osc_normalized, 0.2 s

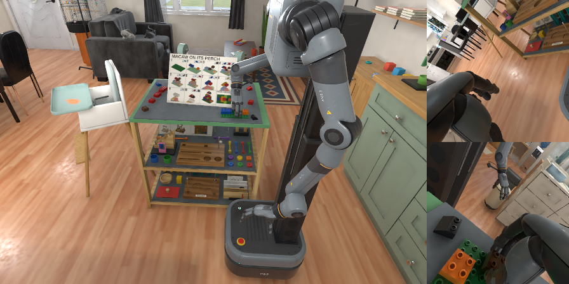R 195 -324 839, 0 -1 -100, -3 100 -1, 25, tips 17 24 123, 25 66 125, 6 66 125, -14 43 57. L 112 261 615, 19 14 -97, -85 52 -9, 96, tips 17 13 122, 29 -106 123, 6 -107 125, -18 -107 121. Base. Camera 288 916 1520, 3 -81 -59, -100 -5 2

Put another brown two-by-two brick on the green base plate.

[0.000, -0.002, -0.008, 0.000, 0.000, 0.000, 0.78, 0.000, 0.000, 0.000, 0.000, 0.000, 0.000, 0.000, 0.000, 0.000, 0.000, 0.000, 0.000, 0.000, 0.000, 0.000, 0.000, 0.000, 0.000, -1.00, 0.000, 0.000, 0.000, 0.000, 0.000, 0.000, 0.000, 0.000, 0.000, 0.000, 0.000, 0.000, 0.000, 0.000, 0.000]
